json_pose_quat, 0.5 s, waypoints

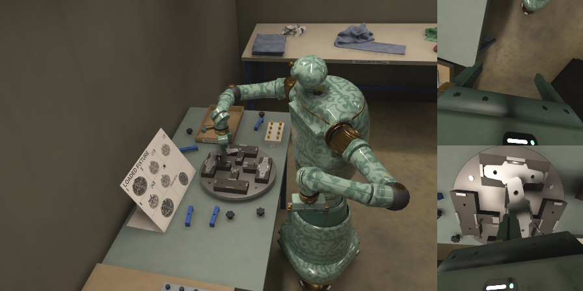R 486 -141 975, -2 -1 -100, -19 -98 1, 2. L 341 451 1045, 0 0 -100, -94 34 0, 110. Base. Camera 809 1279 2126, -16 -78 -61, -96 27 -9
{"right": {"position": [0.486, -0.141, 0.975], "rotation": [0.004, 0.995, -0.097, -0.008], "gripper": 0.002}, "left": {"position": [0.341, 0.451, 1.045], "rotation": [0.002, -0.573, 0.820, 0.001], "gripper": 0.110}, "base": [0.000, 0.000, 0.000]}

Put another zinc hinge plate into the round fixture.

{"right": {"position": [0.514, 0.011, 0.960], "rotation": [0.003, 0.969, -0.249, -0.002], "gripper": 0.000}, "left": {"rotation": [0.002, -0.573, 0.820, 0.000]}}
